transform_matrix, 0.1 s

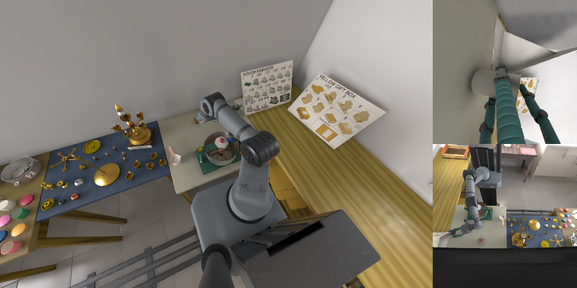R 655 -281 68, 21 -92 -34, 77 -6 64, 68. Base. Head -22 58. Camera 5 143 823, 49 -20 -85, -37 -93 0
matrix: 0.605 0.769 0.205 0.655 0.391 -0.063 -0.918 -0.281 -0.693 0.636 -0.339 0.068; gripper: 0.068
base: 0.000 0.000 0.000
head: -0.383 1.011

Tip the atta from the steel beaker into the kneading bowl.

matrix: 0.587 0.786 0.197 0.644 0.396 -0.066 -0.916 -0.272 -0.707 0.615 -0.349 0.091; gripper: 0.058
head: -0.381 1.008
